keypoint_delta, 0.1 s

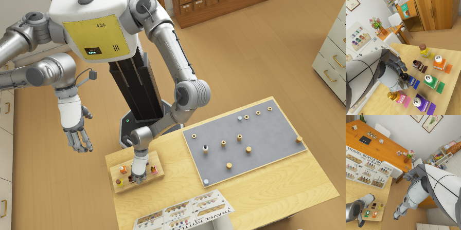R -376 706 369, 0 100 0, 5 0 -100, 104, tips 9 -10 133, 25 112 135, 7 113 135, -11 113 131. L -311 1167 361, -2 100 0, 21 0 98, 29, tips 15 -28 134, 26 -73 135, 7 -73 135, -11 -44 71. Base. Camera 1253, -11 86 50, 99 13 0

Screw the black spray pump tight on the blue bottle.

R501500500 L499501503480500492527500503t500500499i499501500m500500500r500500500
